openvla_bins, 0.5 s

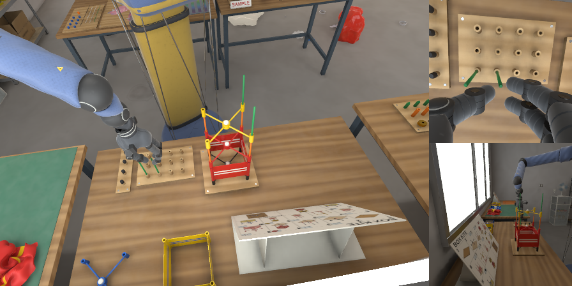R -245 58 864, 13 53 84, 98 -18 -4, 14, tips 0 -19 177, 15 17 178, -15 17 178. Base. Camera 869, -7 -60 -80

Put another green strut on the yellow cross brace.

129 136 138 128 128 128 23 128 128 128 128 128 128 128 128 128 128 128 128
